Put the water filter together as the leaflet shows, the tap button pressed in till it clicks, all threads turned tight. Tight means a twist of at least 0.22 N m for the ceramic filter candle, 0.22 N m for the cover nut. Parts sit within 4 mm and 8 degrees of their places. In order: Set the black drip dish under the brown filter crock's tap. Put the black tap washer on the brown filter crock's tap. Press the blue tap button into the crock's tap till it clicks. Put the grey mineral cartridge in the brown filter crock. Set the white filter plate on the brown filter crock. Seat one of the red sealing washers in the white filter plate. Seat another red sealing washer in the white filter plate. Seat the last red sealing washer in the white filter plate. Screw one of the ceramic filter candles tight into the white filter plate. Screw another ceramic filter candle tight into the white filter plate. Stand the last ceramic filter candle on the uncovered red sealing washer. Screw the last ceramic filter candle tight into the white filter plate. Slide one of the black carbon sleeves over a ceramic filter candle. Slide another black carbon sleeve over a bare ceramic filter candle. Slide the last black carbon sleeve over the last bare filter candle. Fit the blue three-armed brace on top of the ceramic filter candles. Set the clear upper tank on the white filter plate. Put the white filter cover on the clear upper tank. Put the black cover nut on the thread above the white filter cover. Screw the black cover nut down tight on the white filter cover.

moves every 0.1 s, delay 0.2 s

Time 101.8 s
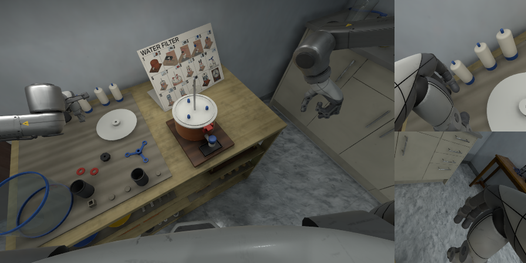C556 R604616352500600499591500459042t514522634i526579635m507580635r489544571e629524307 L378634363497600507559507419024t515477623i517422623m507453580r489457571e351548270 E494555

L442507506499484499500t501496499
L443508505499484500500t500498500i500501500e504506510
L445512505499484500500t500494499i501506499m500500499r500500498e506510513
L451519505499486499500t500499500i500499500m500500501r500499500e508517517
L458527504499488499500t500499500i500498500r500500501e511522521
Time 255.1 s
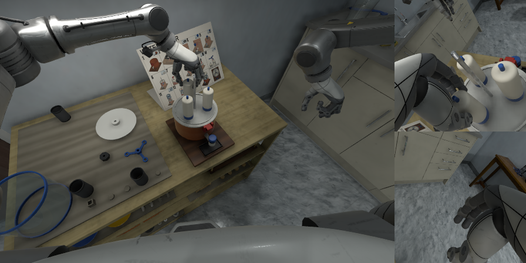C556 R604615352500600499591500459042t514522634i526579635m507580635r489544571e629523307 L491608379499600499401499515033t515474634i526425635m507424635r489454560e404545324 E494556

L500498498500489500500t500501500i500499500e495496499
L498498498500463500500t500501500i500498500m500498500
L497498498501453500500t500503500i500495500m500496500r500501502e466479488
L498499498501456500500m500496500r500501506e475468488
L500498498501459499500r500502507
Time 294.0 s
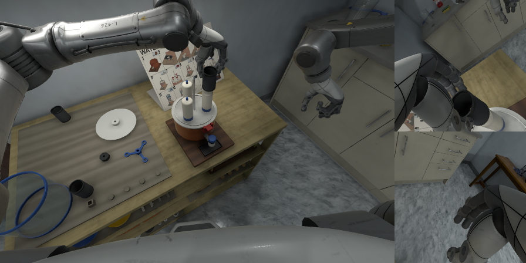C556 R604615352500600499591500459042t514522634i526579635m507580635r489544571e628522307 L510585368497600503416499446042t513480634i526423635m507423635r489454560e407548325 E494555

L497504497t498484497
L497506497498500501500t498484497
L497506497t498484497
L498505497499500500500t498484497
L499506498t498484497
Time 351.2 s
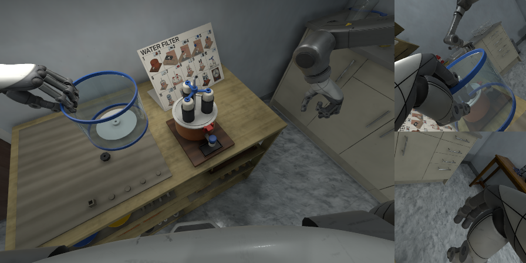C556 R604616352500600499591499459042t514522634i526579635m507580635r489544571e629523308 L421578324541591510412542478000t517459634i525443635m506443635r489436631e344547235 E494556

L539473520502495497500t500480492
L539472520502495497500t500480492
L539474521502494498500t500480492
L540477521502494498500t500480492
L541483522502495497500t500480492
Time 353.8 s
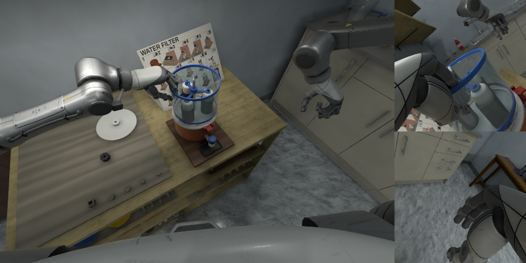C556 R604616352500600499591500459042t514522634i526579635m507580635r489544571e628523307 L478602357540589521421545459000t517459634i525443635m507443635r489436631e367582286 E494556

Lt500480492
Lt499480492
Lt499480492
Lt499480492m499508495
Lt499480492
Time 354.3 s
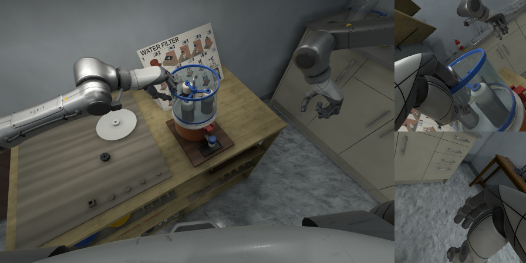C556 R604616352500600499591500459042t514522634i526579635m507580635r489544571e628523307 L477602357540589521421545459000t517459634i525443635m507443635r489436631e366581285 E494556

L500500499t499480492
L500501498t499480492
L500502498500500500500t499480492
L500502498t499480492
L500501498t499480492
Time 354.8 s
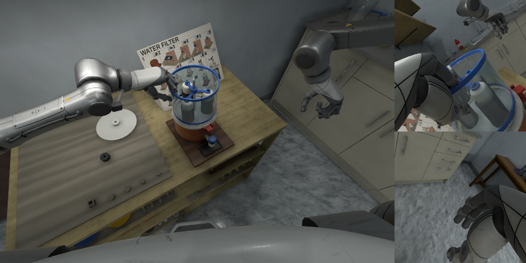C556 R604616352500600499591500459042t514522634i526579635m507580635r489544571e628523307 L477603357540589521421545459000t517459634i525443635m507443634r489436631e367582285 E494555

L500501498t499480492
L499502498t499480492
L499503499t499480492
L499502499t499480492
L500501498t499480492
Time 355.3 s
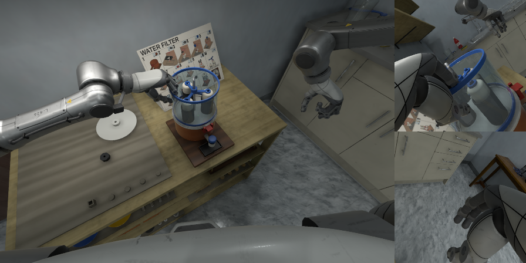C556 R604616352500600499591500459042t514522634i526579635m507580635r489544571e628523307 L477605357539590521420545459000t517459634i525443635m507443634r489436631e367583285 E494555

Lt499480492
Lt499480492
L499499499t499480492
Lt499480492
L500500499500500500500t499484494i499506497m499507496r500501500
Lt499494498i500502499m500503499
Lt500501500i500499500m501500500r500499500
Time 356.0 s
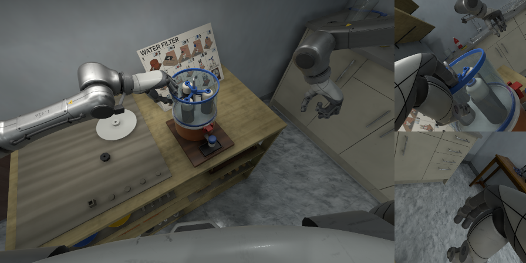C556 R604616352500600499591500459042t514522634i526579635m507580635r489544571e628523307 L478606357540590521420545459000t517459634i524443635m507443634r489436631e367583285 E494555

Lm500499500
Lt500501500r500499500
Lt500501500i500499500m500499499r500499500
Lt500503500i500498500m500498500r500497500
Lt499504500i500496500m500496500r500496500
Lt499504500i500496500r500498500
Lt500502500m500496500
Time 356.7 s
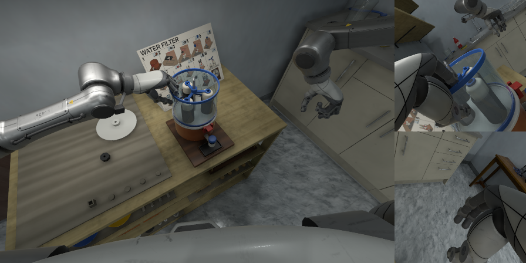C556 R604616352500600499591500459042t514522634i526579635m507580635r489544571e628523308 L478606357539590520420544459005t517461634i525440635m507441635r489434631e367583285 E494555

Li500497500m500496500
L499496499t500503500i500495500m500495500r500497500
L499491499r500498501
L499482498i500497501m500497501
L499474498r500501500
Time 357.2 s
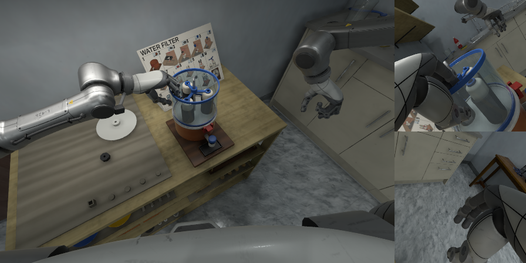C556 R604616352500600499591500459042t514522634i526579635m507580635r489544571e628523308 L478606357540590521420545459014t516465634i525434635m506434635r489431631e367583285 E494556

L496470499500499501500
L493470500499497501500r500501500
L494479500
hold
hold
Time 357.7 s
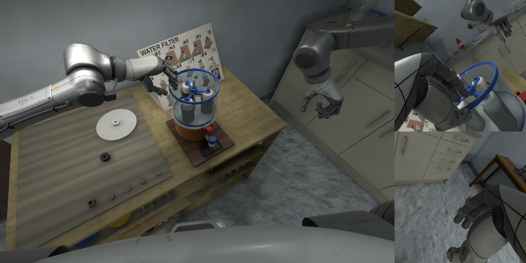C556 R604616352500600499591500459042t514522634i526579635m507580635r489544571e628523307 L476593357538590521421544457020t516467634i525431636m506431636r489430631e365575287 E494555

hold
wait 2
Lt500501501i500498500
L499499499t498509502i501489502m500494501r500504498
Lt496523503i501476503m500480503r500519485
Lt495533500i501465500m500467501r500527464
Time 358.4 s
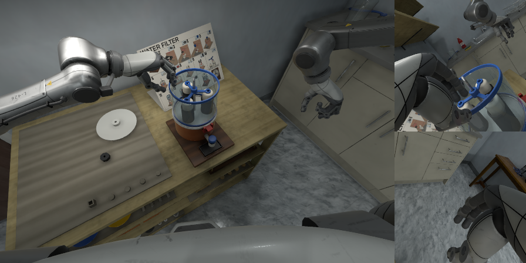C556 R604616352500600499591500459042t514522634i526579635m507580635r489544571e628523308 L475591357538590521421543456021t515468634i525430636m506431636r489431631e365574287 E494556

Lt495533497i500468497m500465499r500521451
Lm500475497r500506461
Lr501499477
hold
Lr501500496
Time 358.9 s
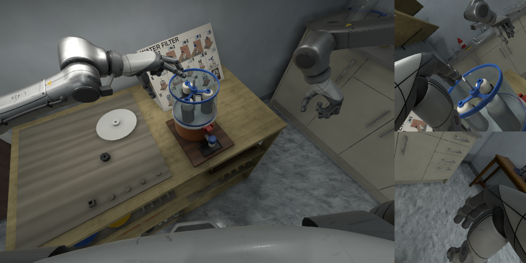C556 R604616352500600499591500459042t514522634i526579635m507580635r489544571e628523308 L475591357538590521421543456103t509508634i526388635m507390636r489457578e365574287 E494555

L493498500499497501500t501495501i500503501m500503500
L480496503498492504500t501492501i500507501m500507500
L469499505497488505500t502489500i500510500m500510500
L462508506496485505500t502490500i500510500m500510500
L459519507496484506500t502491500i500509499m500510500
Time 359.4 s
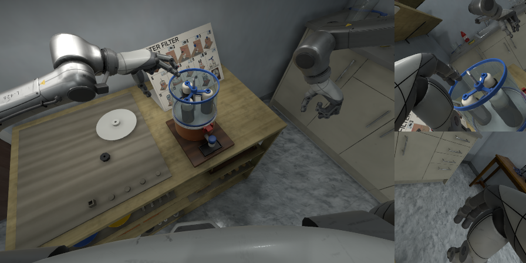C556 R604616352500600499591500459042t514522634i526579635m507580635r489544571e628523307 L469590358533592522423540449094t510503634i525394636m507392635r490457572e363572286 E494555

L459527508496484506500t501491500i500509500m500511500
L461532508495484505500t502490500i500510500m500511500
L463536508495484505500t502490500i500510500m500511500
L464537507495485505500t499500500i500501500m500501500r500500499
L464538507495486504500t500493499i500503499m500504499r500499498
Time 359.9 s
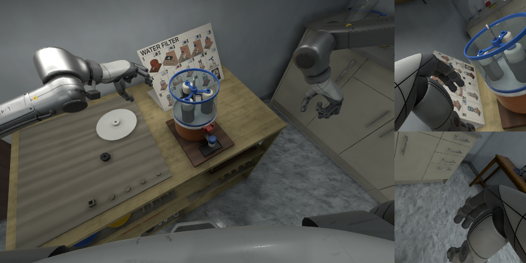C556 R604616352500600499591500459042t514522634i526579635m507580635r489544571e628523308 L447604363518596521439527425063t512488634i525409636m507409635r490457572e358575276 E494556

L463539507495485504500t500500499i500502500m500502500r500500499e500512491
L463539508494485504500t501496500i500505500m500505500e501512494
L464539508494486504500t500497500i500502500m500501500
L464538508494486503500t501487499i500506500m500505499r500500498
L464538507494485503500t500499500i500502500m500501500r500500501
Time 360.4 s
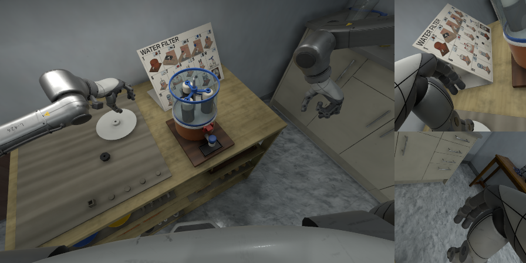C556 R604615352500600499591500459042t514522634i526579635m507580635r489544571e628523308 L427624367507599513461514409052t513483634i525415635m507415635r490457571e357581269 E494556

L465537507495486502500t500496500i500503500m500503500r499500500
L469535507495487502500t499506501i500499500m500499501r500500502
L473531506496489502500
L479525504497492501500
L488517502498495501500
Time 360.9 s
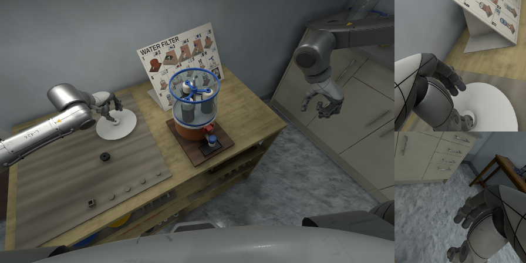C556 R604615352500600499591500459042t514522634i526579635m507580635r489544571e629523307 L408645371501600502485503401045t514479634i525418635m507417635r489457571e360589267 E494556

L494509500499497501500
hold
hold
L500499500
hold
L500500499
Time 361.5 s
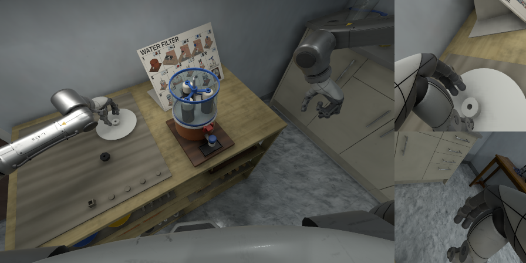C556 R604615352500600499591500459042t514522634i526579635m507580635r489544571e628523307 L403652372500600500492500400048t513481634i525417635m507417636r490457572e362592267 E494555

L500503499
L501507499
L501512499
L501513499t501496500i500503500m500504500
L500510499t501494500i500505500m500505500
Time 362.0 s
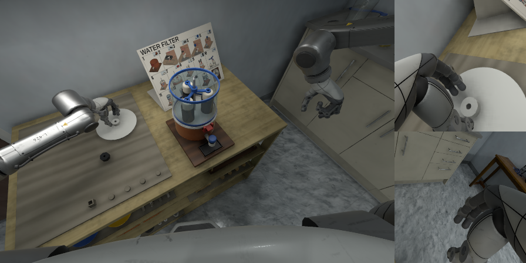C556 R604615352500600499591500459042t514522634i526579635m507580635r489544571e628523307 L403653372500600500492500400048t513481634i525417635m507417636r490457572e362593267 E494555

L500506499m500506500
Lt501495500i500505500m500506500
L500500499t501496500i500505500m500506500
Lt501496500m500505500
L500500499500499500500t500501500i500505500m500505500
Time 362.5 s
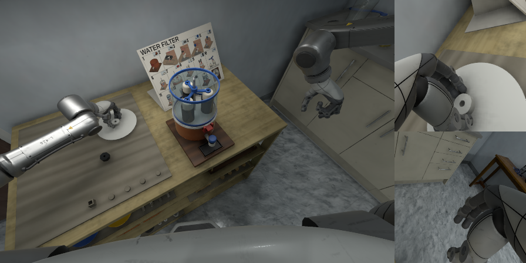C556 R604615352500600499591500459042t514522634i526579635m507580635r489544571e628523307 L403658373500600500492500400036t514476634i525423635m506423636r490457572e364596267 E494555

Li500505500m500505500
Li500505500m500501500
Li500502500
L500498499t501487498i500503499m500504498r500500498
L500494499t502475494i499509497m500511496r500500497
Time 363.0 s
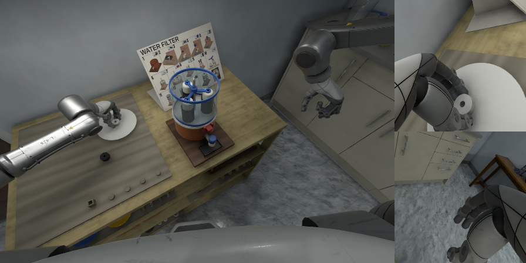C556 R604615352500600499591500459042t514522634i526579635m507580635r489544571e628523307 L403658373500600500493500400031t514476634i526430636m506430636r490457572e364596267 E494555

L500487499t503471492i498512496m500513495r500500497
L500479499t502474492i498513496m499513495r500500497
L500477499t503472491i498515495m499515494r500500497
L500481499t503470490i498517495m499516494r500500497
L500488499t503470489i497518494r500500497e498492504
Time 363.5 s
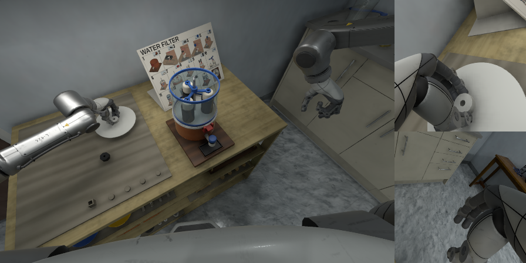C556 R604615352500600499591499459042t514522634i526579635m507580635r489544571e629523307 L403652372500600500493500400026t515472634i526430635m506430635r490457568e363594267 E494555

Lt503470489m500512495r500500497e499495503
Lt503470489r500499497
Lt503470489r500499497
Lt502470489
L501496499500501500500t502470490r499499498
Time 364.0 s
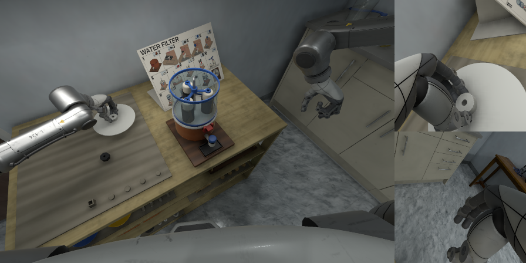C556 R604616352500600499591499459042t514522634i526579635m507580635r489544571e628523307 L403649372500600500493500400024t515471634i526430635m506433635r490456563e361591268 E494556

L505491499t502470490
L510483499501502500500t502470490r500498499
L517472498501505500500t502470490r500498499
L524462498500507500500t502470489
L529454498500507499500t502470489
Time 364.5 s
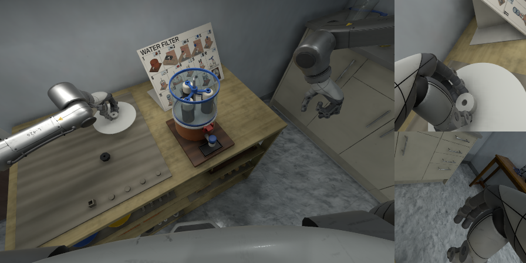C556 R604616352500600499591499459042t514522634i526579635m507580635r489544571e629523307 L406644372500600500490500400024t515472634i526430635m506433635r489454560e361589268 E494555

L531450497500508499500t502470489
L532449497499509500500t502470490
L533449497499509500500t502470490
L533448497500509499500t502470490e505475524
L533448497500509499500t502470490e507474525
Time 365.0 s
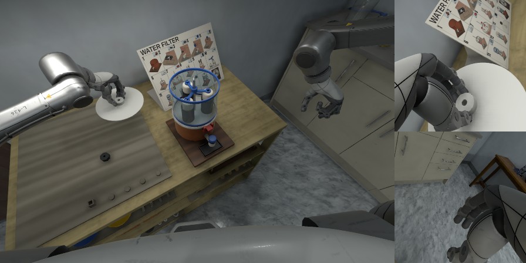C556 R604616352500600499591499459042t514522634i526579635m507580635r489544571e628523307 L422619372500600500475500403024t515472634i526430635m506433635r489453560e360579276 E494556

L532449497499508499500t502470489e510475527
L535452497499509499500t502470489
L539457497500511500500t502470489
L544463497500512500500t502470490
L549470497500513499500t502470490
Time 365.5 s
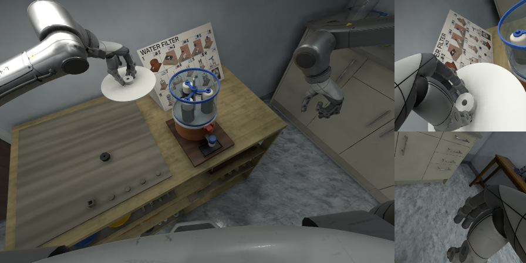C556 R604616352500600499591499459042t514522634i526579635m507580635r489544571e628523307 L441592371501600500459501409024t515472634i526430635m506433635r489453560e364566289 E494556

L553477496500514499500t502470490
L555483495500514499500t501470489
L557489496500515499500t501470489
L557495496500515499500t501470489
L554500495500514498500t501470489
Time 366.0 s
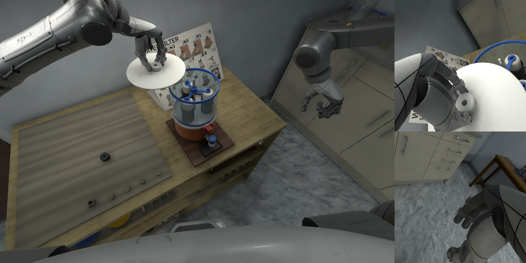C556 R604616352500600499591499459042t514522634i526579635m507580635r489544571e628523307 L469579369501600500437501422024t515472634i526430635m506433635r489453560e378560306 E494555

L546502496501512498500t501470489
L535504497501510499500t501470489
L521504497500506499500t501470489
L510502497500503499500t501470489
L503500498t501470489
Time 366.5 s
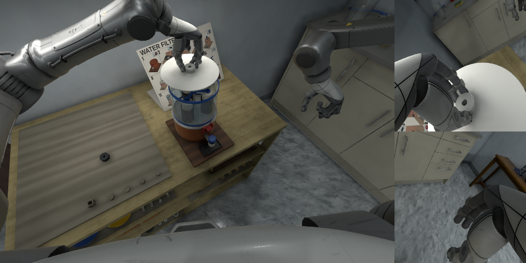C556 R604616352500600499591500459042t514522634i526579635m507580635r489544571e628522307 L494581368502600499421501439024t515471634i526430635m506433635r489453560e396560319 E494556

Lt501470489
Lt501470489
Lt501470489i497518493
Lt501470489
Lt501470489
L498499499t501470490i497518494
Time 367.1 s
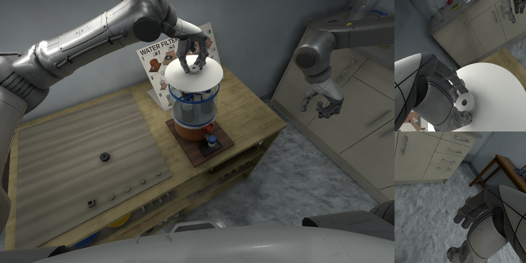C556 R604616352500600499591500459042t514522634i526579635m507580635r489544571e628522307 L496581368503600499420501440024t515471634i526430635m506433635r489453560e398561320 E494556

Lt501470490
Lt500470490
Lt500470490
Lt500470490m500511496
Lt500470490
L499499498t500470490
L499500498t500470489m500512495
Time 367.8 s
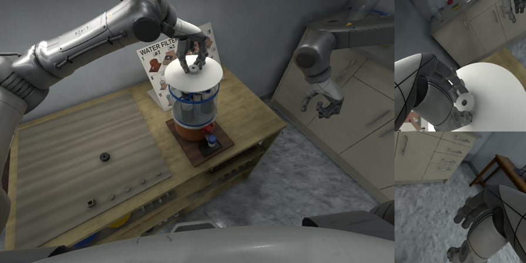C556 R604616352500600499591500459042t514522634i526579635m507580635r489544571e628522307 L496581368503600499420502440024t515472634i526430635m506433635r489453560e398561319 E494555

L499501498500500501500t500470490
L499502498t500470490
L499502498t500470489
L499504498t500470489
L499510498t500470489
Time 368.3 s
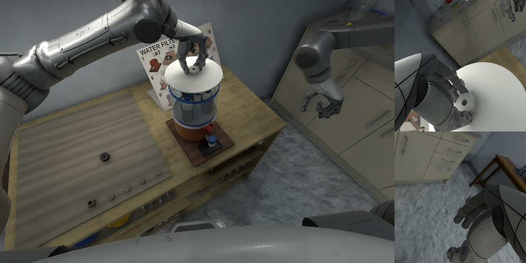C556 R604616352500600499591500459042t514522634i526579635m507580635r489544571e628523307 L496582368502600499420501440024t515471634i526430635m507433635r489453560e398562320 E494555

L499516499t500470489
L499517499t500471490
L499515499t500471490
L499511498t500471490
L499505498t500471489
